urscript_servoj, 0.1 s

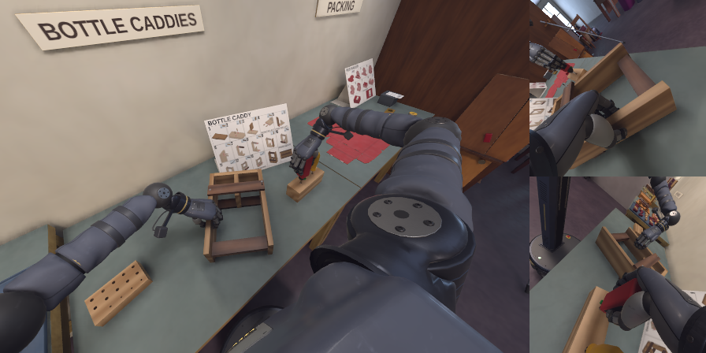R joints 64 83 -80 75 128 -83 -103, 401 -513 161, -4 -1 -100, 5 100 -1, 36, tips 16 22 124, 21 73 125, 4 73 125, -12 72 122, -28 88 110. L joints 67 6 -88 66 104 -63 -74, 477 -101 74, 4 -3 -100, 53 85 0, 13, tips 15 -32 124, 21 -59 125, 4 -60 126, -13 -60 121, -28 -60 109. Torso joints 761. Base. Head -40 47. Camera 112 -52 672, 52 -44 -73, -64 -76 0
servoj([1.1236, 1.4505, -1.3940, 1.3005, 2.2285, -1.4415, -1.7942]) # right
rq_move(159) # right
set_thumb([0.016, 0.022, 0.124]) # right
set_index([0.021, 0.073, 0.125]) # right
set_middle([0.004, 0.073, 0.125]) # right
set_ring([-0.012, 0.072, 0.122]) # right
set_little([-0.028, 0.088, 0.110]) # right
servoj([1.1663, 0.1113, -1.5433, 1.1513, 1.8140, -1.0911, -1.2868]) # left
rq_move(220) # left
set_thumb([0.015, -0.032, 0.124]) # left
set_index([0.021, -0.059, 0.125]) # left
set_middle([0.004, -0.060, 0.126]) # left
set_ring([-0.013, -0.060, 0.121]) # left
set_little([-0.028, -0.060, 0.109]) # left
set_torso([0.761])
set_base([0.000, 0.000, 0.0000])
set_head([-0.7008, 0.8202])

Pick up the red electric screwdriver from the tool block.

servoj([1.1526, 1.4672, -1.3668, 1.3218, 2.2129, -1.4818, -1.7544]) # right
rq_move(198) # right
set_thumb([0.019, 0.055, 0.112]) # right
set_index([0.021, 0.051, 0.119]) # right
set_middle([0.005, 0.062, 0.122]) # right
set_ring([-0.012, 0.066, 0.121]) # right
set_little([-0.028, 0.089, 0.110]) # right
servoj([1.1661, 0.1121, -1.5434, 1.1523, 1.8134, -1.0884, -1.2835]) # left
rq_move(255) # left
set_thumb([0.017, -0.051, 0.118]) # left
set_index([0.020, -0.050, 0.122]) # left
set_middle([0.004, -0.056, 0.124]) # left
set_ring([-0.012, -0.059, 0.121]) # left
set_little([-0.028, -0.058, 0.109]) # left
